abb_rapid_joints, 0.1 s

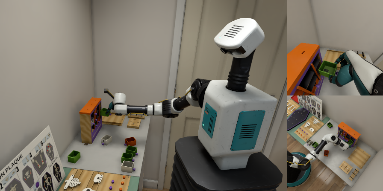R joints 8 49 76 1 -72 124, 424 -701 156, 51 -24 -83, -42 -91 0, 25, tips 15 19 124, 15 73 125, 7 45 63, -10 43 56, -22 42 51. Torso joints 415. Base. Camera 447 611 831, -18 -90 -39, -98 18 5
MoveAbsJ [8.3,48.6,75.5,0.8,-72.2,124.4], vmax, fine, tool0;
g_MoveTo 24.5;
Set_thumb [15.1,19.3,124.3];
Set_index [15.1,72.8,125.4];
Set_middle [6.5,44.9,62.8];
Set_ring [-10.4,42.5,55.8];
Set_little [-22.0,41.5,51.2];
Set_torso [415.3];
Set_base [0.0,0.0,0.0];

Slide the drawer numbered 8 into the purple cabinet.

MoveAbsJ [9.7,47.8,74.6,-0.1,-72.2,123.6], vmax, fine, tool0;
g_MoveTo 9.2;
Set_thumb [16.2,35.8,121.3];
Set_index [17.0,56.5,121.6];
Set_middle [6.6,44.9,62.8];
Set_ring [-10.7,42.8,55.5];
Set_little [-21.3,40.7,51.8];
